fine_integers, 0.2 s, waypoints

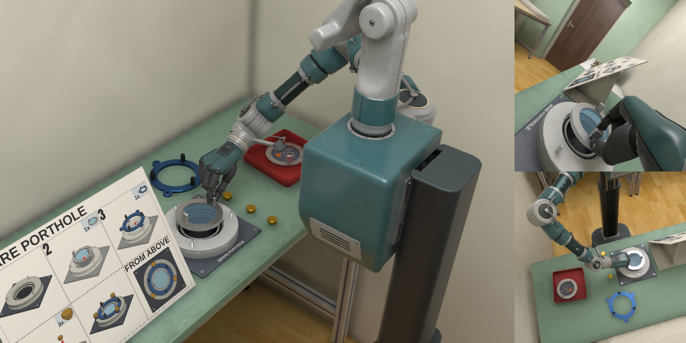R 479 -77 88, 2 41 -91, 0 91 41, 1, tips 16 35 124, 16 57 126, 7 45 63, -10 43 56, -22 42 51. Base. Camera -365 871 1112, 48 -64 -60, -78 -62 3
47917,-7676,8769,98,30564,6580,112,1550,3489,12393,1593,5680,12553,652,4521,6300,-1009,4321,5555,-2181,4164,5070,0,0,0

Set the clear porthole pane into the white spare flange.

47880,-7848,7279,-24,30727,6123,0,1620,4606,12044,1758,4672,12204,648,4529,6302,-1023,4350,5531,-2124,4115,5115,5,6,0
